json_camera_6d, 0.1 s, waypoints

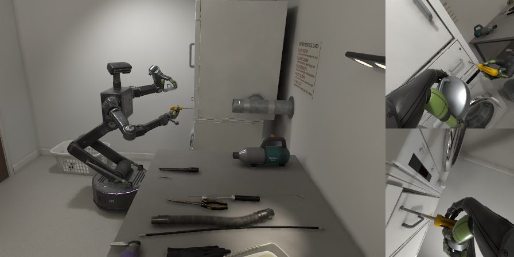R -123 -163 2290, 43 -79 44, 0 49 87, 23, tips 14 26 124, 24 64 124, 6 64 125, -10 43 56, -22 41 51. L -201 -344 2422, 28 94 20, -89 17 42, 96, tips 15 15 121, 21 -108 122, 4 -108 125, -12 -106 122, -28 -106 100. Base. Camera 747, 2 -95 -33
{"right": {"position": [-0.123, -0.163, 2.290], "rotation": [0.903, 0.373, -0.212, 0.003, 0.488, 0.873], "gripper": 0.023, "thumb": [0.014, 0.026, 0.124], "index": [0.024, 0.064, 0.124], "middle": [0.006, 0.064, 0.125], "ring": [-0.010, 0.043, 0.056], "little": [-0.022, 0.041, 0.051]}, "left": {"position": [-0.201, -0.344, 2.422], "rotation": [-0.363, 0.297, -0.883, -0.889, 0.175, 0.424], "gripper": 0.096, "thumb": [0.015, 0.015, 0.121], "index": [0.021, -0.108, 0.122], "middle": [0.004, -0.108, 0.125], "ring": [-0.012, -0.106, 0.122], "little": [-0.028, -0.106, 0.100]}, "base": [0.000, 0.000, 0.000]}

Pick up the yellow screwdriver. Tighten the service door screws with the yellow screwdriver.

{"right": {"position": [-0.119, -0.163, 2.287], "rotation": [0.900, 0.379, -0.214, 0.010, 0.474, 0.880], "gripper": 0.008, "thumb": [0.024, 0.059, 0.112], "index": [0.021, 0.049, 0.119], "middle": [0.006, 0.049, 0.118], "ring": [-0.010, 0.043, 0.056], "little": [-0.022, 0.041, 0.051]}, "left": {"position": [-0.201, -0.344, 2.422], "rotation": [-0.368, 0.290, -0.883, -0.889, 0.169, 0.426], "gripper": 0.093, "thumb": [0.012, 0.003, 0.123], "index": [0.020, -0.102, 0.124], "middle": [0.005, -0.098, 0.126], "ring": [-0.011, -0.101, 0.123], "little": [-0.028, -0.106, 0.100]}, "base": [0.000, 0.000, 0.000]}
